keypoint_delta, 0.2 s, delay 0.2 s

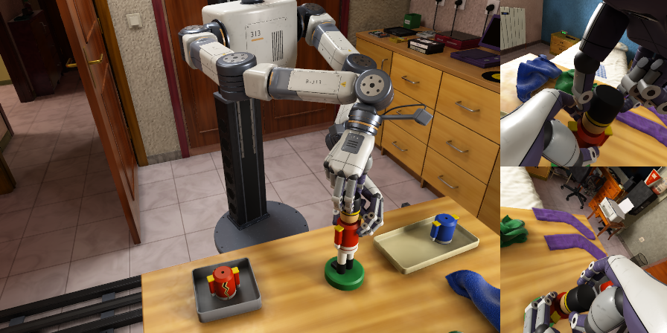R 174 471 607, 0 100 0, -61 0 -79, 40, tips 14 19 124, 24 74 125, 6 75 125, -10 42 56, -22 41 51. L 177 544 612, -50 61 -61, -77 0 64, 41, tips 15 -18 124, 24 -74 126, 7 -74 125, -10 -43 56, -22 -41 51. Base. Camera 697, -4 53 85, 100 7 0

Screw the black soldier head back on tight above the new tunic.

R499502498451500519549501487t500498500i500503500m500503500r500498506l500498505 L500503500512501490490501509t501471492i498516497m498515496r500500500l501500500 B500500500
